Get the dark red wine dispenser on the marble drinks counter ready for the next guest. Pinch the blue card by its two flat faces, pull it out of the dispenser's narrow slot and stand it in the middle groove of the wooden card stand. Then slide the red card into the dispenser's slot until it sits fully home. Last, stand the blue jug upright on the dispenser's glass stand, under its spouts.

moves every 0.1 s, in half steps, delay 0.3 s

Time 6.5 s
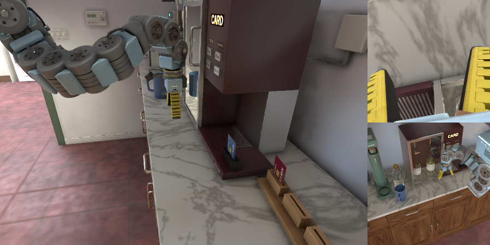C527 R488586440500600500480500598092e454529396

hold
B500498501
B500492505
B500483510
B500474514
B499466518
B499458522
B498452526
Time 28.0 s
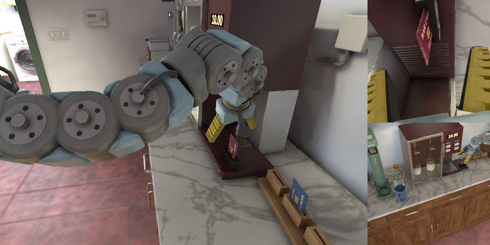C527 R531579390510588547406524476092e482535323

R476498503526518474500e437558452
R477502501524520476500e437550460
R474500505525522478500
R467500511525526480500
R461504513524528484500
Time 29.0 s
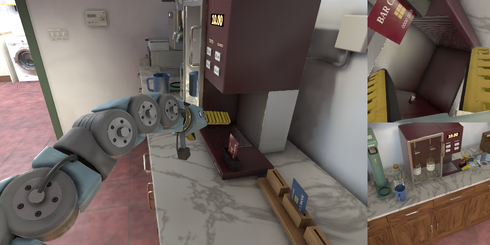C527 R516578393562549561425559529092e451560304

R449506524520534502500e398548582
R447506524518534503500e400534583
R446506526517534505500
R446506526519534506500
R446506528519532506500
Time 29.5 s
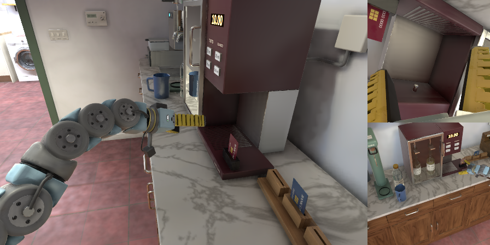C527 R502579400579537549439550561092e425577322

R444508527517532507500
R446508528517534507500
R445504530519534508500
R444506527518532510500
R444506527518532510500
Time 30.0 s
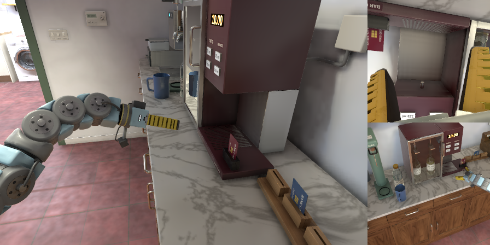C527 R486582407589535529459534585092e403580341

R446506528518534510500
R446508528518534510500
R446506528521532508500
R446508528519530508500
R451506523516528509500
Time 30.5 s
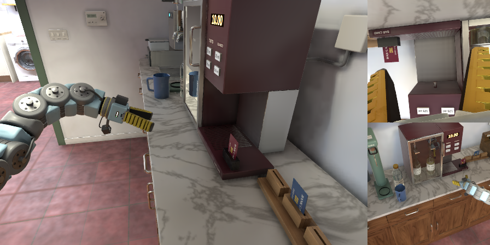C527 R470584414592539507486515598092e390577359

R471504514508516507500
hold
R502500501
hold
hold
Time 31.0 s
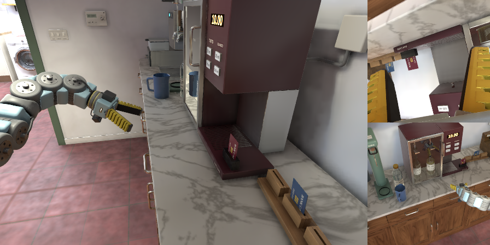C527 R457585420589545491510500600092e383571374

hold
B501502500
B503507500
B507514500
B511522500
B514529500
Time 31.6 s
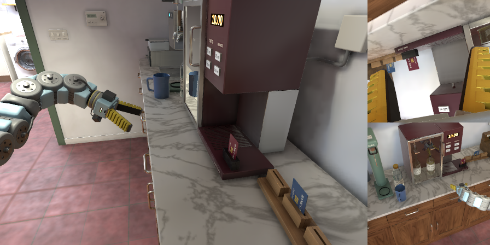C527 R457585421589546491510500599092e383570374

R498500501500502500500 B517536500
R500498500 B520542500
B523547501
B525552501
B526556500
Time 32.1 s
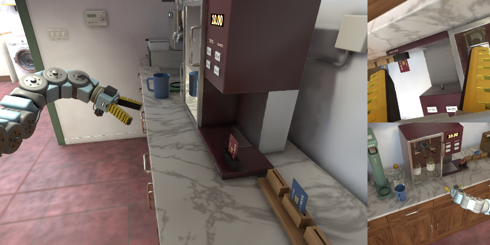C527 R455585435589545491511500599092e380570389

B528559500
B529560500
B530562500
B530562500
B530562500
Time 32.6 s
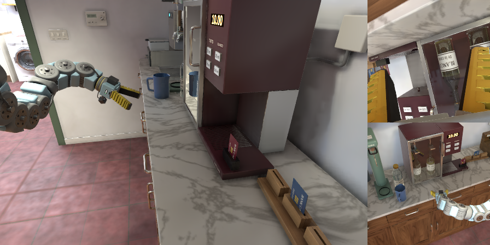C527 R447585467589545491511500599092e373570421

B529560500
B528558501
B526554501
B524550500
B522545500
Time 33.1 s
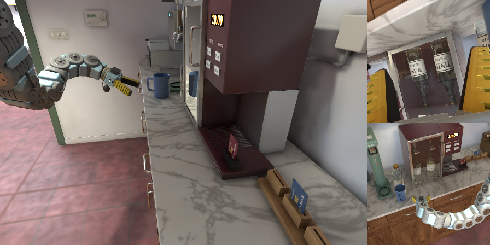C527 R440585504589545491511500599092e365570458

B519540500
B516534500
B513527500
B510520500
B506512500
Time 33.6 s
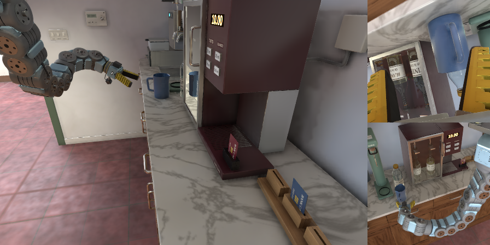C527 R433585534589545491511500599092e359570487

B502505500
hold
hold
hold
hold
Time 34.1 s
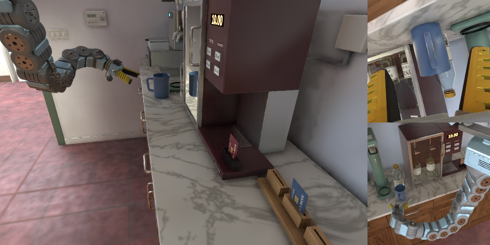C527 R431585544589545491511500599092e357570498

R533502495499502496500
R567504493498506493500
R591506490498508491500
R598508487498508491500
R603508483499508489500
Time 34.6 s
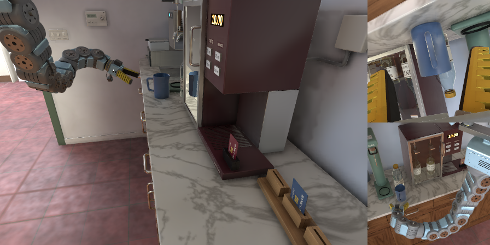C527 R434585543589544490511500599092e359571498

R594504486498506491500
R572504488498504493500
R549500490
R523500494
R507500498500500500500
